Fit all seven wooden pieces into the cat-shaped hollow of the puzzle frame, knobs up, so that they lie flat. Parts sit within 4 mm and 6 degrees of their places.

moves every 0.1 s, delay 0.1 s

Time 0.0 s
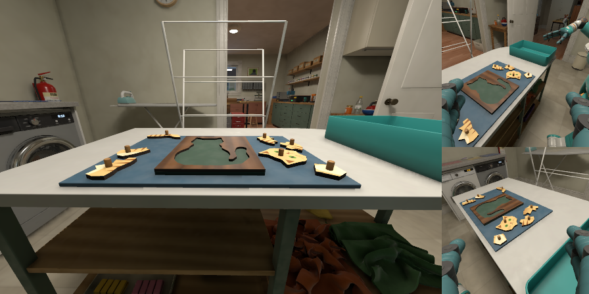C518 R604481306427542555562505578126t500425646i512574647m488574647e631493210 L451459274578534552555502416126t500575645i512426647m488426647e373449177 E476518

hold
R500497500e500503503 L500497500
R500491500e499508509 L500490499e499495500
R500483500501500500500e500506513 L501482499501500500500e499488500
R500477500e501499513 L501476499e501480499
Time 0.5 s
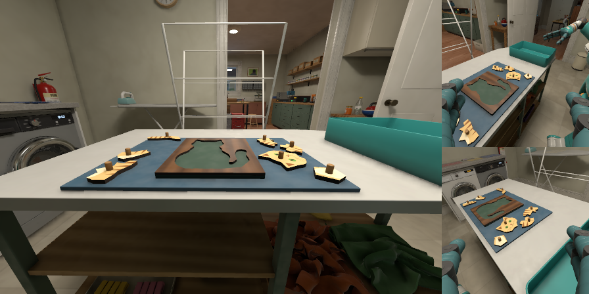C518 R603481306428541555562505578126t500425646i512574647m488574647e630496213 L450459276579533552555502416126t500575645i512426647m488426647e372450179 E476518

R500472499501500500500e502494514 L500472499501500501500e502476499
R500475499e502492511 L501474499e503473498
R500479500e502491508 L501479499e504472496
R500482500e501491507 L501483499e504471495
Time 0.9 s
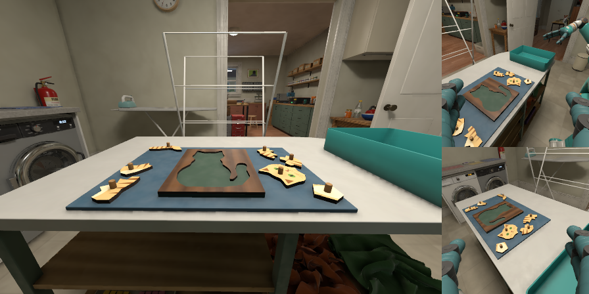C518 R603482307427540556562504578126t500425646i512574647m488574647e630507220 L450459276578533552555504416126t500575645i512426647m488426647e373453179 E476518

R500480500e501489508 L501480499e507462494
R500479500e502488508 L500478499e513449491
R500480500e502489508 L498480500e519441490
R500483500e502490509 L498486501e521441494
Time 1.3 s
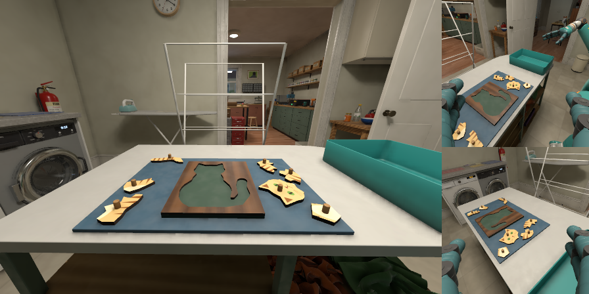C517 R603481297427540556562504578126t500425646i512574647m488574647e631511214 L450458266579533552554504416126t500575645i512426647m488426647e376445167 E476518

R499490501499500499500e501493508 L499493503499500500500e518451501
R498497502498500499500e500497507 L499500504498500499500e508475505
R499502502 L499504503
hold
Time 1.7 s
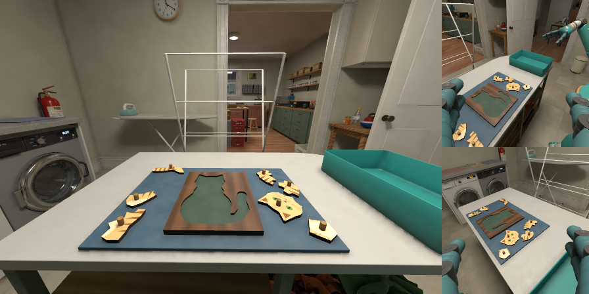C518 R603490299428542555563505578126t500425646i512574647m488574647e630521218 L449468269579534551554502416126t500575645i512426647m488426647e382437168 E476518

hold
hold
hold
L500500500 B504501493
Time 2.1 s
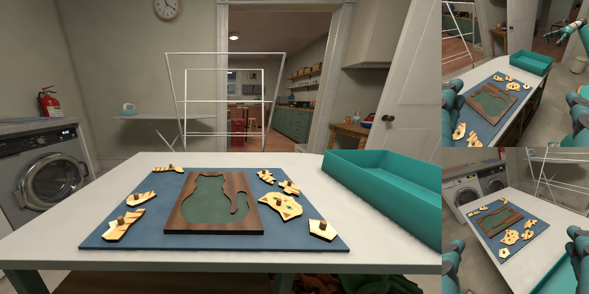C518 R603490299428542555563505578126t500425646i512574647m488574647e630521219 L449468270579534551554501416126t500575645i512426647m488426647e382437169 E476518

B510502479
B518502463
B525503449
B530504440
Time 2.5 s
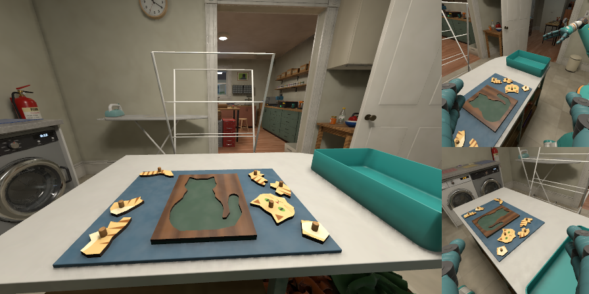C518 R608488299429542557564505576126t500425646i512574647m488574647e635519219 L454466272580534550553502415126t500575645i512426647m488426647e386435169 E476518

B533504434
B534504432
B533504434
B530503440
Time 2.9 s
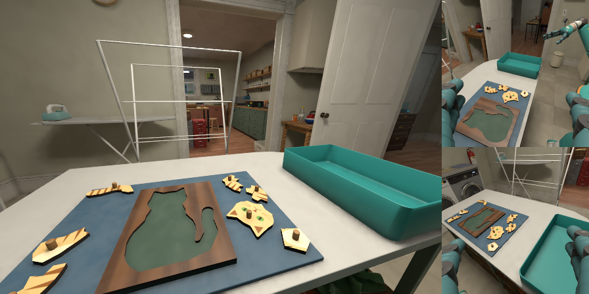C518 R606490300430542558565505576126t500425646i512574647m488574647e632520220 L452468275581534549551501414126t500575645i512426647m488426647e383437172 E476518

B525503449
B519502462
B511501477
hold
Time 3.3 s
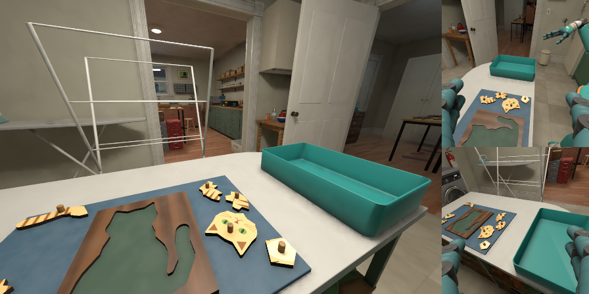C518 R601484299429542556564505577126t500425646i512574647m488574647e628515218 L447462271580534550553501415126t500575645i512426647m488426647e380431169 E476518

hold
hold
hold
hold
